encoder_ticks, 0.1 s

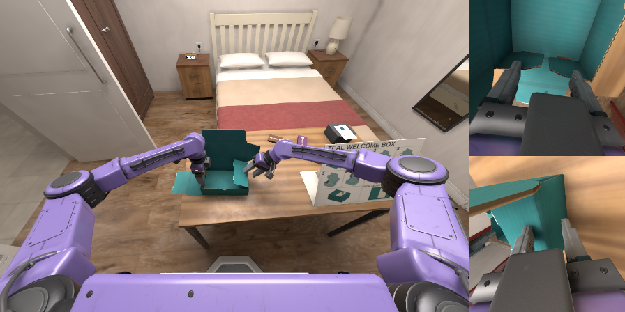R joints 86 40 68 90 -50 -47 46, 521 -77 85, 2 57 -82, -2 -82 -57, 45. L joints 70 39 94 93 -76 -98 -7, 513 148 84, 1 0 -100, -100 4 -1, 77. Torso joints 789. Base. Head 0 52. Camera 121 -2 719, 62 0 -79, 0 -100 0
3028,2506,2818,3076,1484,1510,2568,45,2845,2488,3117,3108,1181,928,1965,77,789,0,0,2048,2047,2639

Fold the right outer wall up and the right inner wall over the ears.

3084,2424,2748,3072,1381,1536,2712,45,2832,2485,3113,3095,1168,941,1950,78,786,0,0,2048,2048,2639
